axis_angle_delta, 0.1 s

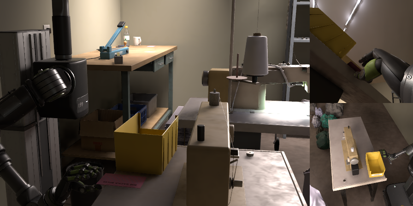R 306 -347 758, 100 1 0, 0 0 100, 31, tips 16 27 113, 25 75 114, 6 73 114, -11 74 111, -28 75 99. Camera 705 -1298 1218, -22 95 -22, 97 23 0

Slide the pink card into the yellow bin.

position: 1.5 0.2 0.2; rotation: 0.27 0.96 0.04 0.1; gripper: 2.5; thumb: 0.0 0.4 0.0; index: 0.0 -0.2 0.0; middle: 0.0 -0.5 0.0; ring: 0.0 -0.5 0.0; little: 0.0 -0.5 0.1
